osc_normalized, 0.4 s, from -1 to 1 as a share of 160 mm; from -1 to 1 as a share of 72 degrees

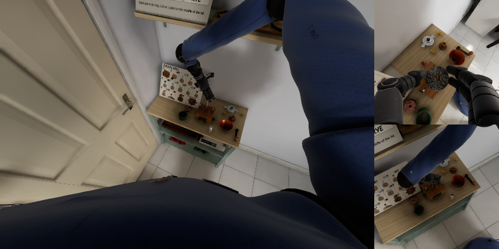R 791 -71 264, 5 -49 -87, -95 -28 11, 47, tips 0 -35 176, 15 31 178, -15 38 179. Base. Camera 127 7 930, 51 7 -86, 13 -99 0

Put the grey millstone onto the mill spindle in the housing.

[0.002, 0.025, -0.115, 0.000, 0.000, 0.000, 0.58, 0.000, -0.013, 0.005, 0.000, 0.014, 0.005, 0.000, 0.014, 0.003, 0.000, 0.000, 0.000]
